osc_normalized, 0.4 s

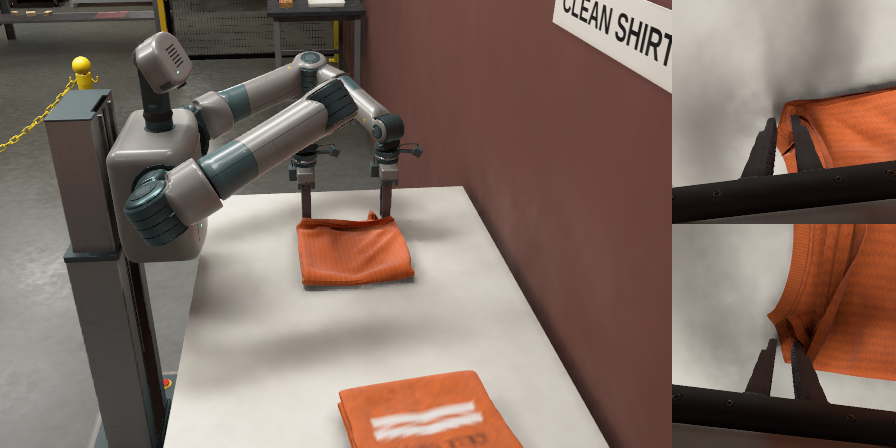R 388 221 829, 0 -1 -100, 0 -100 1, 22. L 613 222 830, 0 0 -100, 1 -100 0, 21. Base. Camera 340 -1469 1733, 7 87 -48, 100 -8 -1

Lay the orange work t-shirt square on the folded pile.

[0.000, 0.110, 0.029, 0.003, 0.001, 0.000, 0.66, 0.000, 0.111, 0.033, -0.004, 0.003, 0.000, 0.62, 0.000, 0.000, 0.000]
